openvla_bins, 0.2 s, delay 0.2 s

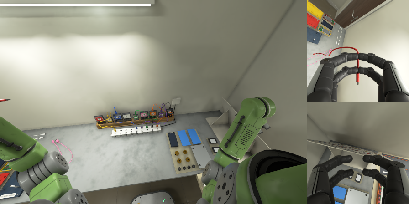R 537 116 566, 59 37 72, 40 63 -66, 21, tips 19 -18 131, 18 18 130, -18 18 131, -18 -18 130. L -620 2 374, -71 6 70, -17 -98 -9, 0, tips 18 6 132, 18 -6 131, -18 -7 131, -18 8 131. Base. Camera 802, 0 -72 -69

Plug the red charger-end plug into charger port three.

128 128 128 128 128 128 42 128 128 128 128 128 128 128 128 128 128 128 128 128 128 128 128 128 128 1 128 128 128 128 128 128 128 128 128 128 128 128 128 128 128
